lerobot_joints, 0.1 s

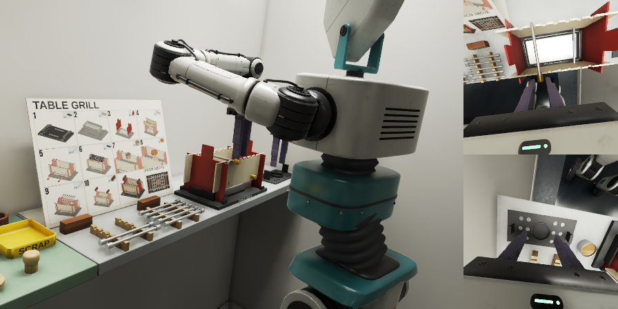R joints 98 45 -105 76 98 -82 12, 548 -317 65, 0 0 -100, -30 95 0, 73. L joints 105 27 -89 112 105 -92 -79, 372 69 165, 0 0 -100, 28 -96 0, 28. Torso joints 390. Base. Camera -436 818 397, 73 -65 -21, -64 -76 12
{"right_j1.pos": 97.9, "right_j2.pos": 45.3, "right_j3.pos": -105.1, "right_j4.pos": 76.3, "right_j5.pos": 97.8, "right_j6.pos": -82.2, "right_j7.pos": 12.3, "right_grip.pos": 57, "left_j1.pos": 104.9, "left_j2.pos": 27.3, "left_j3.pos": -89.3, "left_j4.pos": 111.8, "left_j5.pos": 105.0, "left_j6.pos": -92.0, "left_j7.pos": -79.2, "left_grip.pos": 22, "t1.pos": 390.2, "forward.pos": 0.0, "left.pos": 0.0, "turn_left.pos": 0.0}

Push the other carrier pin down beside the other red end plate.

{"right_j1.pos": 97.9, "right_j2.pos": 45.3, "right_j3.pos": -105.1, "right_j4.pos": 76.3, "right_j5.pos": 97.8, "right_j6.pos": -82.2, "right_j7.pos": 12.3, "right_grip.pos": 57, "left_j1.pos": 103.1, "left_j2.pos": 27.5, "left_j3.pos": -90.5, "left_j4.pos": 112.7, "left_j5.pos": 102.7, "left_j6.pos": -90.6, "left_j7.pos": -78.7, "left_grip.pos": 22, "t1.pos": 390.2, "forward.pos": -0.1, "left.pos": -0.1, "turn_left.pos": 0.0}
